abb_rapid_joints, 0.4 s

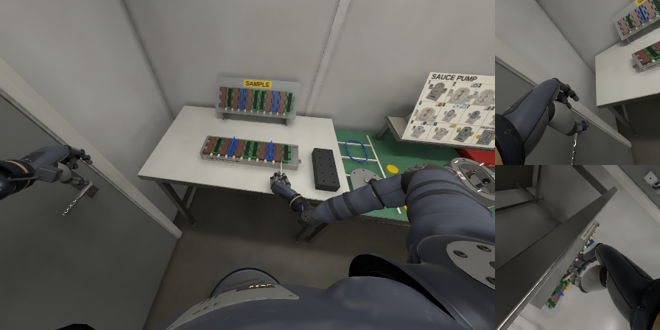R joints 55 51 -122 103 -61 -65 40, 507 -244 47, 93 -35 -8, 34 93 -17, 3, tips 16 38 124, 24 55 126, 7 56 126, -10 42 58, -22 41 53. L joints 79 94 -82 130 50 -48 52, 479 375 287, 26 0 -97, -97 0 -26, 29, tips 15 -17 125, 15 -77 125, 6 -44 74, -10 -40 66, -22 -39 60. Torso joints 819. Base. Head -11 52. Camera 123 -14 664, 60 -12 -79, -19 -98 0
T_ROB_R: MoveAbsJ [55.5,51.3,-122.2,103.1,-61.0,-65.2,40.4], vmax, fine, tool0;
T_ROB_R: g_MoveTo 3.0;
T_ROB_R: Set_thumb [15.8,37.6,124.1];
T_ROB_R: Set_index [23.9,55.0,125.5];
T_ROB_R: Set_middle [6.6,56.2,125.6];
T_ROB_R: Set_ring [-10.3,41.8,58.1];
T_ROB_R: Set_little [-21.8,41.2,52.6];
T_ROB_L: MoveAbsJ [79.1,94.4,-82.1,130.3,50.3,-48.1,51.9], vmax, fine, tool0;
T_ROB_L: g_MoveTo 28.5;
T_ROB_L: Set_thumb [15.1,-16.8,124.6];
T_ROB_L: Set_index [14.9,-76.9,125.0];
T_ROB_L: Set_middle [6.5,-43.7,74.1];
T_ROB_L: Set_ring [-10.0,-40.0,65.8];
T_ROB_L: Set_little [-21.6,-39.5,59.7];
Set_torso [819.3];
Set_base [0.0,0.0,0.0];
Set_head [-11.2,52.0];

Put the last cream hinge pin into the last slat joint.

T_ROB_R: MoveAbsJ [58.4,50.2,-120.4,95.4,-60.8,-58.2,46.0], vmax, fine, tool0;
T_ROB_R: g_MoveTo 0.0;
T_ROB_R: Set_thumb [16.7,47.7,120.1];
T_ROB_R: Set_index [22.8,49.9,123.5];
T_ROB_R: Set_middle [5.9,49.9,122.3];
T_ROB_R: Set_ring [-10.3,42.7,56.6];
T_ROB_R: Set_little [-21.8,42.1,51.3];
T_ROB_L: MoveAbsJ [79.1,94.4,-82.1,130.3,50.2,-48.0,51.9], vmax, fine, tool0;
T_ROB_L: Set_thumb [15.1,-16.5,124.4];
T_ROB_L: Set_index [14.9,-76.8,125.0];
T_ROB_L: Set_middle [6.5,-43.7,74.2];
T_ROB_L: Set_ring [-10.0,-40.1,65.6];
T_ROB_L: Set_little [-21.1,-39.6,59.5];
Set_base [0.1,0.0,0.0];
